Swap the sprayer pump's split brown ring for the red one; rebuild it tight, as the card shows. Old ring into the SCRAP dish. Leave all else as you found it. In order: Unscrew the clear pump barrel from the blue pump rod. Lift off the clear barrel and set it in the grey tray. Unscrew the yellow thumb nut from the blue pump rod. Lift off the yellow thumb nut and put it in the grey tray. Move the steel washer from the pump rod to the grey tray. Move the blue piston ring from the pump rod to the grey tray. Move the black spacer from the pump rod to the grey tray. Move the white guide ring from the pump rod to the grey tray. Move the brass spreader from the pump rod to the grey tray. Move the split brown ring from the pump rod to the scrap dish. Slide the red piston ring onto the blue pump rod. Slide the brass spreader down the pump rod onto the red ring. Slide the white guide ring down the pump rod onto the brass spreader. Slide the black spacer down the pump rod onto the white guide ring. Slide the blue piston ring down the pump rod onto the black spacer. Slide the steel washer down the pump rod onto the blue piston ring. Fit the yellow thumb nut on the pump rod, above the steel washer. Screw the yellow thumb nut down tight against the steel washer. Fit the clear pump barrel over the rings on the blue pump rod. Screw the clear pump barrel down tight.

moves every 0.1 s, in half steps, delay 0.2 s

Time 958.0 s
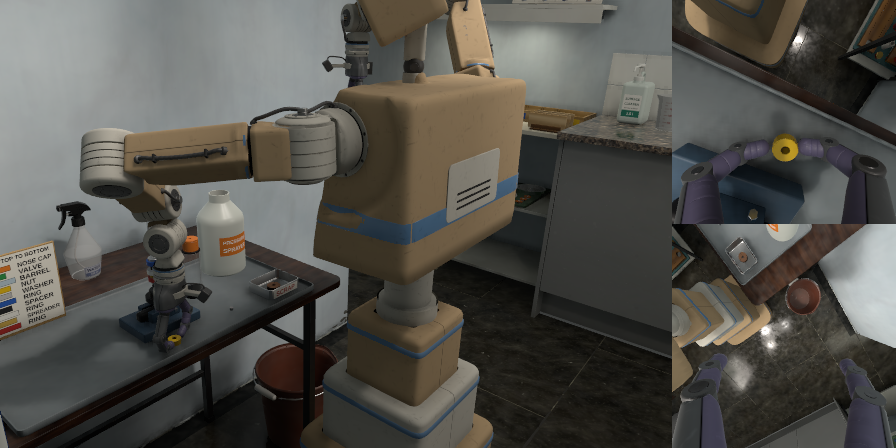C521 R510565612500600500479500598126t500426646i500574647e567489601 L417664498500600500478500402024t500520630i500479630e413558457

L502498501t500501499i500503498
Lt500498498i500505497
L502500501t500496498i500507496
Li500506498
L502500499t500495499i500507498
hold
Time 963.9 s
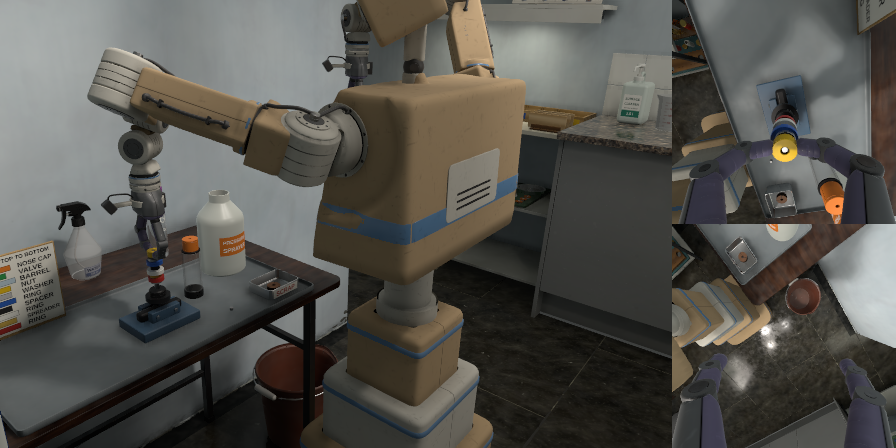C521 R510565612500600500479500598126t500426646i500574647e568489601 L403624517501600499453501588020t500519630i500483630e417530470

L500498500500622500500e499506504
L500498500499624502500
L502498501500624500500e500502506
L502498501500624500500
L502498501500622500500
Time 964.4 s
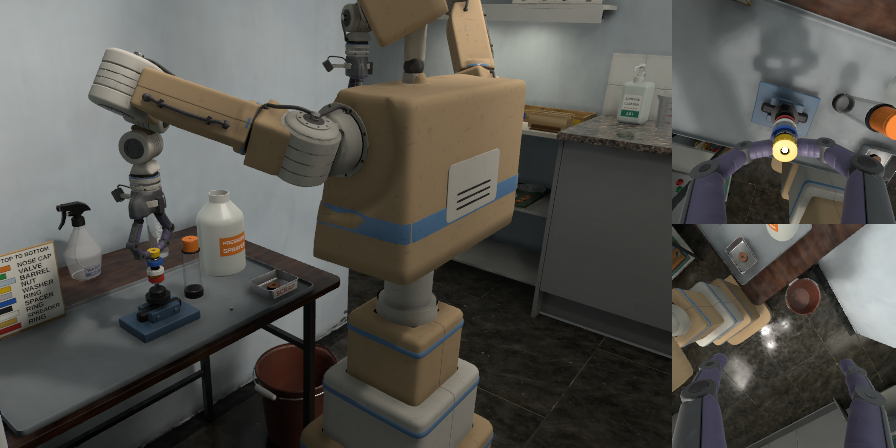C521 R510565612500600500479500598126t500426646i500574647e568489601 L403624517500600499556501583020t500519630i500483630e417530470

L502496501500614500500
L502498499500574500500
L502498499502530501500
hold
hold
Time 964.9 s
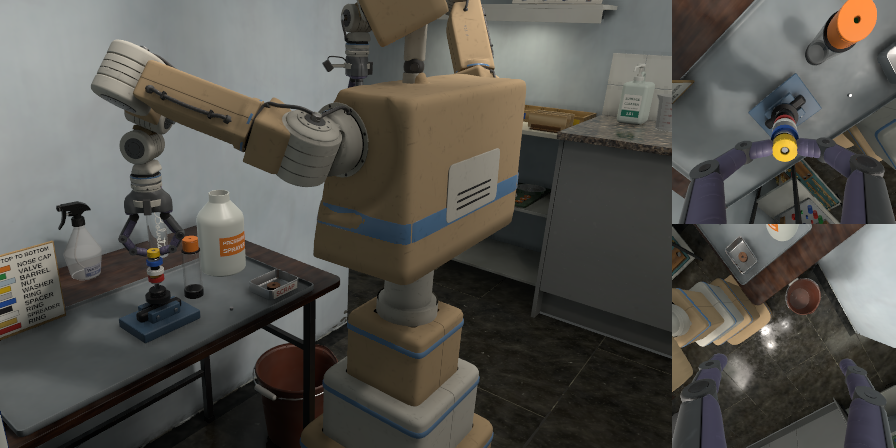C521 R510565612500600500479500598126t500426646i500574647e568489601 L403624518499600500598501521020t500519630i500483630e418528471

hold
hold
L501498498
hold
L501498496
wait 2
Lt500496498i500507497
L503498497t500499500i500501500
L503498495500498500500t500502500i500498500
L503496495500490500500t500504500i500496500
L503498497500452500500t500506500i500494499
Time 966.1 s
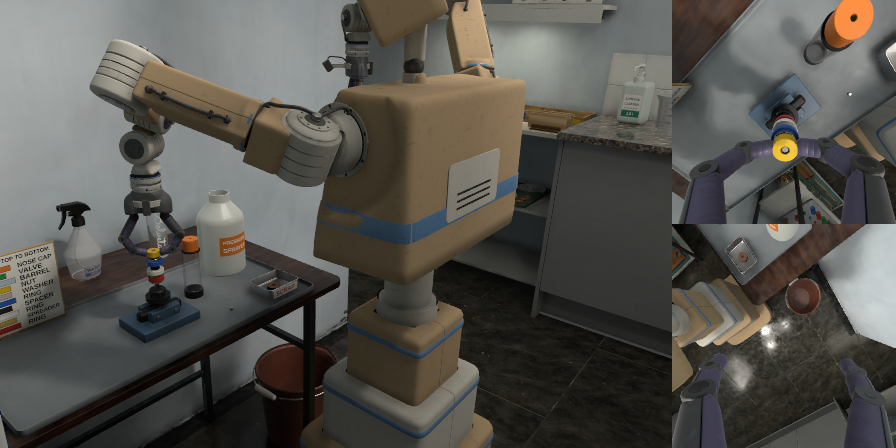C521 R510565612500600500479500598126t500426646i500574647e568489601 L403624518499600500598500521021t500520630i500482631e418528470

L502498499500408500500
L502498501500384500500t500501500i500497500
L502496499500378500500
L502496499500378500500
L502498499500378500500
